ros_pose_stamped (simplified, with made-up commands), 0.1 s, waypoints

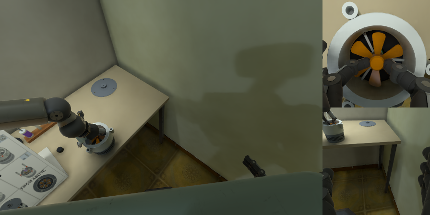R 180 -277 227, 80 55 -23, 58 -81 10, 126, tips 0 -75 145, 23 74 147, 0 74 147, -23 74 147. L 447 278 119, 29 8 -95, 26 -97 0, 16, tips 0 19 143, 23 -77 145, 0 -15 145, -23 -78 145. Base. Camera 123 -8 774, 57 -6 -82, -11 -99 0
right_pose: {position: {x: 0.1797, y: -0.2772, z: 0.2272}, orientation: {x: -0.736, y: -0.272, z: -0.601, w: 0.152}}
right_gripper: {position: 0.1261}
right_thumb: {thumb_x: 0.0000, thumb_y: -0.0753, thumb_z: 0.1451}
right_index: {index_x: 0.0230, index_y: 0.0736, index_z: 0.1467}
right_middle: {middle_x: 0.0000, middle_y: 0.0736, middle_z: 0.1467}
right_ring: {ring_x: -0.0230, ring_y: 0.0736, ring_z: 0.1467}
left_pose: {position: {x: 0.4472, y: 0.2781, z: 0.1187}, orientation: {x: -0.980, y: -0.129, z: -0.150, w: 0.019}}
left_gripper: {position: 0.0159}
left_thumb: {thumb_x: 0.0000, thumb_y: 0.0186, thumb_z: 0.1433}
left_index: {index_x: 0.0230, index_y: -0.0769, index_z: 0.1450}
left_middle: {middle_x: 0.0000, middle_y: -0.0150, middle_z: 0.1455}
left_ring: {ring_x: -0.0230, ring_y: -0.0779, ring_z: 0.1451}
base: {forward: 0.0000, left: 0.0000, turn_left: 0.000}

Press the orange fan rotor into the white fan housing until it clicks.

right_pose: {position: {x: 0.1805, y: -0.2766, z: 0.2271}, orientation: {x: -0.735, y: -0.273, z: -0.601, w: 0.151}}
left_pose: {position: {x: 0.4468, y: 0.2797, z: 0.1169}, orientation: {x: -0.980, y: -0.129, z: -0.149, w: 0.020}}
left_gripper: {position: 0.0176}
left_thumb: {thumb_x: 0.0000, thumb_y: 0.0191, thumb_z: 0.1431}
left_index: {index_x: 0.0230, index_y: -0.0770, index_z: 0.1458}
left_middle: {middle_x: 0.0000, middle_y: -0.0160, middle_z: 0.1455}
left_ring: {ring_x: -0.0230, ring_y: -0.0769, ring_z: 0.1450}
base: {forward: 0.0003, left: 0.0009, turn_left: 0.000}
